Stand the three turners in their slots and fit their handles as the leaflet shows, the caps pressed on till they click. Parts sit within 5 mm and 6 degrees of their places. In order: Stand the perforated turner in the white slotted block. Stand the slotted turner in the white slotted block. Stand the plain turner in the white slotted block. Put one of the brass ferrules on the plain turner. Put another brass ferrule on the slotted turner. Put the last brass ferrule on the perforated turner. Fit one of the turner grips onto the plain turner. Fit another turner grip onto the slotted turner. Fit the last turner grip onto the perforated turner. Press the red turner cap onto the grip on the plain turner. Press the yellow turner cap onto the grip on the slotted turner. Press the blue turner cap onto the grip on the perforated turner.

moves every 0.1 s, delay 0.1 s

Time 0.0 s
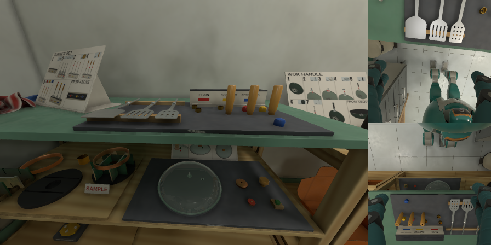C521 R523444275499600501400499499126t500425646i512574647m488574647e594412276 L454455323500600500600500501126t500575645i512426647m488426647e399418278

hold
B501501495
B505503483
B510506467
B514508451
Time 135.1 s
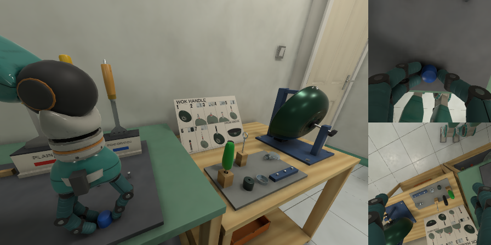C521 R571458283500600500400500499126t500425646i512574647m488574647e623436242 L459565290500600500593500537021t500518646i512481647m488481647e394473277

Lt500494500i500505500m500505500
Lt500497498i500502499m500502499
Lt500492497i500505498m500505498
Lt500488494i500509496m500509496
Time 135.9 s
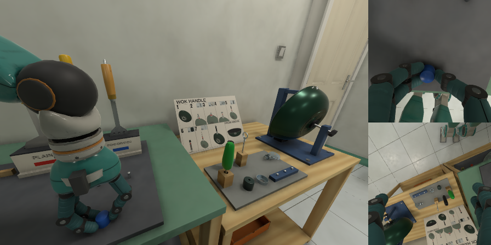C521 R571458283500600500400500499126t500425646i512574647m488574647e623436242 L459565290500600500593500537014t500515645i512484646m488484646e394473277

hold
L500490501
L500478502
L498467510
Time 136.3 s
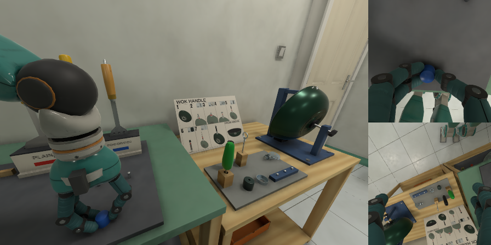C521 R571458283500600500400500499126t500425646i512574647m488574647e623436242 L459562290500600500593500537014t500515645i512484646m488484646e393471276

L495460519e495473494
L493456524e495471493
L492454525e496473493
L492455524
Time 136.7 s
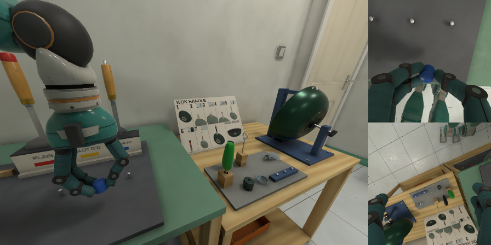C521 R571458282500600501400500499126t500425646i512574647m488574647e623436241 L457547297500600501593500537014t500515645i512484646m488484646e391462274

L493452525
L493453524
L493454524
L492455526
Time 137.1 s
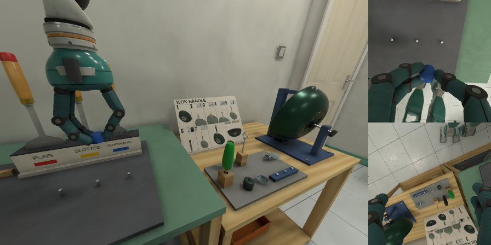C521 R571458283500600500400500499126t500425646i512574647m488574647e623436242 L454527308500600500593500537014t500515645i512484646m488484646e391453271

L491456529
L490458531500500500500e510485502
L489459532e513485504
L488461534
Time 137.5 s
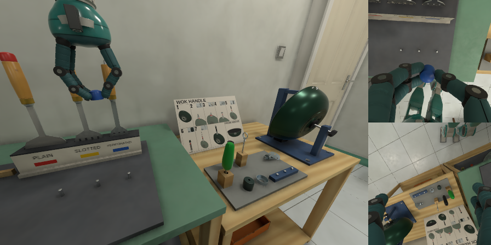C521 R571458283500600500400500499126t500425646i512574647m488574647e623436242 L449505322500600500593500537014t500515645i512484646m488484646e395445272

L488464536
L488466537
L488469536
L490477529
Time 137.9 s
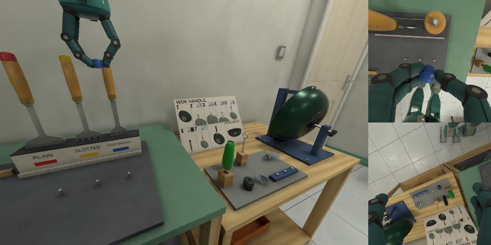C521 R571458283500600500400500499126t500425646i512574647m488574647e623436242 L444491335500600500593500537014t500515645i512484646m488484646e402442275

L493485520
L495492511
L498497505
hold
